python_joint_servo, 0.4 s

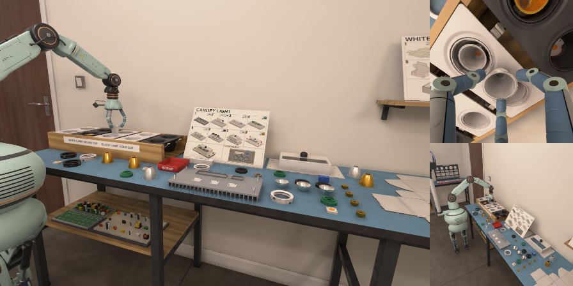R joints 99 47 77 10 58 -31, -107 -599 948, 0 0 -100, 29 -96 0, 56, tips 0 -36 147, 31 17 147, -32 18 147. Torso joints 273. Base. Camera -1078 423 1150, 32 -92 -22, -94 -33 3
arm.servo_j([1.723, 0.813, 1.348, 0.168, 1.010, -0.535])
arm.gripper.move(0.056)
arm.move_thumb(0.000, -0.036, 0.147)
arm.move_index(0.031, 0.017, 0.147)
arm.move_middle(-0.032, 0.018, 0.147)
torso.move(0.273)
base.move(0.000, 0.000, 0.000)

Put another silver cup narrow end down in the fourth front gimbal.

arm.servo_j([1.724, 0.810, 1.344, 0.167, 1.017, -0.535])
arm.gripper.move(0.060)
arm.move_thumb(0.000, -0.038, 0.147)
arm.move_index(0.033, 0.018, 0.147)
arm.move_middle(-0.033, 0.019, 0.147)
